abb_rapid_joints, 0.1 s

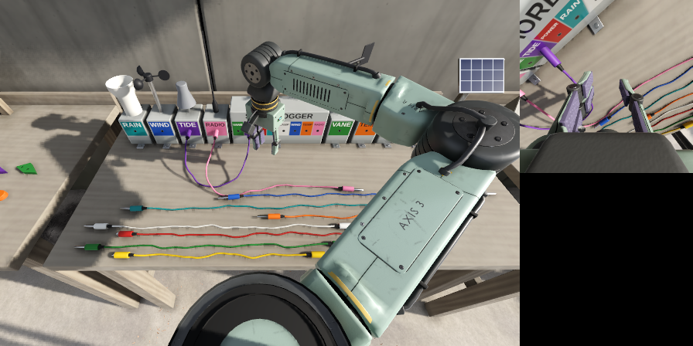R joints 56 105 -88 107 99 -87 87, 726 -21 97, 9 -5 -99, -58 -81 -1, 44. Torso joints 619. Base. Head 0 50. Camera 232 0 564, 64 0 -77, 0 -100 0
MoveAbsJ [55.5,104.6,-88.4,106.9,98.5,-86.5,87.2], vmax, fine, tool0;
g_MoveTo 43.7;
Set_torso [619.4];
Set_base [0.0,0.0,0.0];
Set_head [-0.1,50.4];

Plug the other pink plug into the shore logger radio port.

MoveAbsJ [61.4,105.1,-88.7,109.0,99.0,-86.3,92.8], vmax, fine, tool0;
Set_torso [618.0];
Set_base [0.2,0.0,0.0];
